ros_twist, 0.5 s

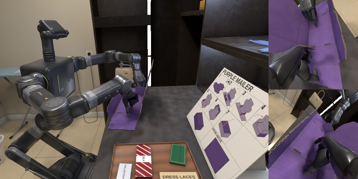R 511 -82 14, 15 -1 -99, 0 100 -1, 71, tips 15 -12 123, 15 104 124, 6 43 75, -10 40 66, -21 39 60. L 517 189 23, -8 16 -98, -46 87 18, 28, tips 16 -17 107, 16 -76 107, 6 -44 75, -10 -41 66, -21 -39 60. Base. Camera 665 -903 484, -14 91 -39, 99 13 -4

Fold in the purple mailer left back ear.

right_twist: {linear: {x: 0.001, y: -0.001, z: -0.001}, angular: {x: 0.00, y: 0.00, z: 0.00}}
right_gripper: {position: 0.057}
right_thumb: {thumb_x: 0.000, thumb_y: 0.000, thumb_z: 0.000}
right_index: {index_x: 0.000, index_y: 0.000, index_z: 0.000}
right_middle: {middle_x: 0.000, middle_y: 0.000, middle_z: 0.000}
right_ring: {ring_x: 0.000, ring_y: 0.000, ring_z: 0.000}
right_little: {little_x: 0.000, little_y: 0.000, little_z: 0.000}
left_twist: {linear: {x: -0.032, y: -0.093, z: -0.005}, angular: {x: 0.00, y: 0.00, z: 0.66}}
left_gripper: {position: 0.028}
left_thumb: {thumb_x: 0.000, thumb_y: 0.000, thumb_z: 0.000}
left_index: {index_x: 0.001, index_y: -0.002, index_z: 0.002}
left_middle: {middle_x: 0.000, middle_y: 0.000, middle_z: 0.000}
left_ring: {ring_x: 0.000, ring_y: 0.000, ring_z: 0.000}
left_little: {little_x: 0.000, little_y: 0.000, little_z: 0.000}
cmd_vel: {linear: {x: 0.000, y: 0.000}, angular: {z: 0.000}}
